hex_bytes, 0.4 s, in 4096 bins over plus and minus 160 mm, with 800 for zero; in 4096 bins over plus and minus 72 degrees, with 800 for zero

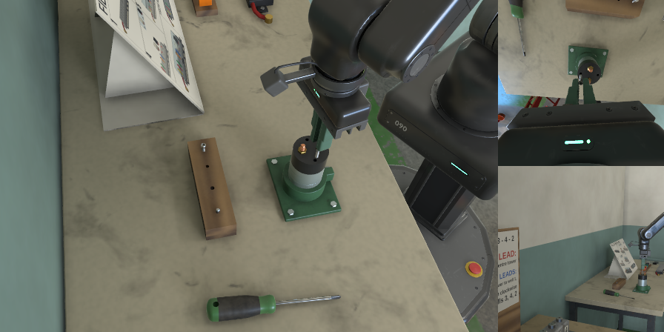R 129 570 457, 1 100 1, -41 -1 91, 8. Camera 731, 3 82 58, 100 -4 0

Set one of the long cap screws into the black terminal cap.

8007FC80F80B7FE7F7FEF
